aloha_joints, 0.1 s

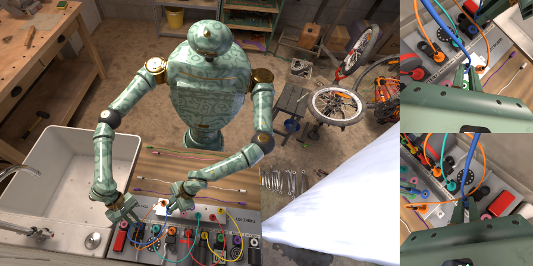R joints 87 33 -85 52 126 -63 -29, 694 -214 83, 35 50 -79, 82 -57 1, 11. L joints 94 6 -100 67 97 -48 22, 618 -87 87, 36 -50 -79, -81 -58 0, 11. Torso joints 319. Base. Camera 823 40 997, -55 -5 -83, -13 99 3
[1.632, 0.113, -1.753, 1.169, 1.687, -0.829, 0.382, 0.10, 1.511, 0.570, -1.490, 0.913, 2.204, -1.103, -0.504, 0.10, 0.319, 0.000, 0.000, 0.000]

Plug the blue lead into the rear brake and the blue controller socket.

[1.629, 0.114, -1.753, 1.167, 1.684, -0.828, 0.380, 0.00, 1.510, 0.570, -1.490, 0.914, 2.203, -1.102, -0.503, 0.00, 0.319, 0.000, 0.000, 0.000]
